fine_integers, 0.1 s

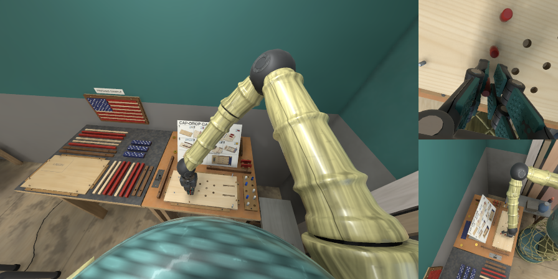R 458 173 911, 0 0 -100, 5 -100 0, 10. Base. Camera 130 13 1685, 69 11 -72, 16 -99 0
45848,17266,91134,-31363,-780,53,1049,0,0,0

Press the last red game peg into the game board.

45852,17304,91034,-31358,-779,47,0,19,0,-1
